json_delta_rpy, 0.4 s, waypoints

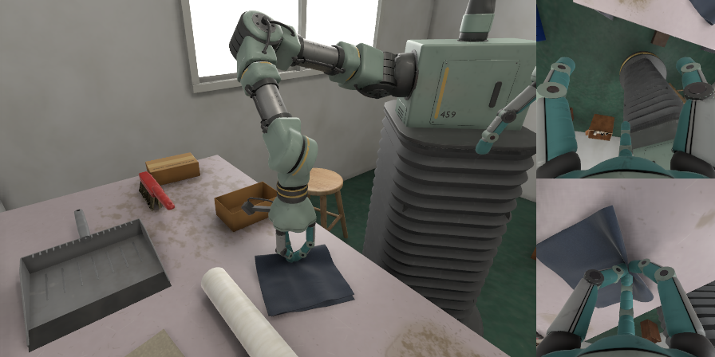R 431 -406 27, 0 1 -100, -87 49 1, 0, tips 0 -3 146, 11 7 146, -5 5 146. L 452 -30 301, 0 0 -100, 0 -100 0, 142, tips 0 82 147, 71 -41 147, -71 -41 147. Camera 940 -355 480, -87 -17 -46, -18 98 -2

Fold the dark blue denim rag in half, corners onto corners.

{"right": {"position": {"x": -1.9, "y": -0.8, "z": -3.3}, "grip": 0.18, "thumb": {"thumb_x": 0.0, "thumb_y": 16.0, "thumb_z": -11.0}, "index": {"index_x": -22.0, "index_y": -13.0, "index_z": -17.0}, "middle": {"middle_x": 22.0, "middle_y": -15.0, "middle_z": -18.0}}, "left": {"position": {"x": -0.1, "y": 0.1, "z": 0.0}, "rotation": {"roll": -0.1, "pitch": -0.1, "yaw": 0.0}}}
